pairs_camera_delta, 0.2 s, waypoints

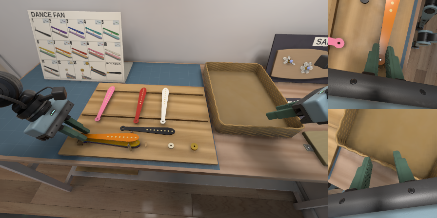R 330 9 402, -27 23 94, 86 -39 34, 39. L -250 78 428, 49 58 65, -5 76 -65, 13. Base. Camera 432, 0 -65 -76

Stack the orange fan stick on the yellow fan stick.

R: position x=+0 y=+0 z=+0 | L: position x=+0 y=+6 z=+6 rotation rx=+0.0 ry=-0.2 rz=-0.1 grip=-3
